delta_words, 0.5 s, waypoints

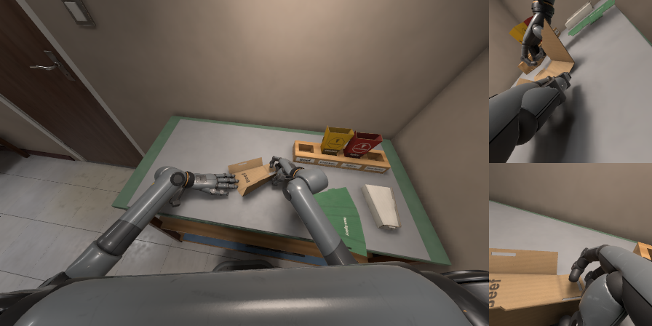R 119 601 380, -46 88 11, 10 -8 99, 28, tips 17 15 108, 27 77 109, 6 43 75, -13 40 67. L -126 653 315, 19 98 6, -95 20 -25, 29, tips 58 -103 74, 33 -143 96, 6 -153 101, -22 -144 97. Base. Camera 631, 0 81 59, 100 0 0

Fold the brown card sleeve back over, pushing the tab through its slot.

R left 20 up 17 away 32 tipaway 0 close 1t501501500i500500500m500500500r500500499 L left 2 down 7 near 1 tipnear 1 tipleft 2 close 15t500500500i500501500m500516515r500500499 B500500500
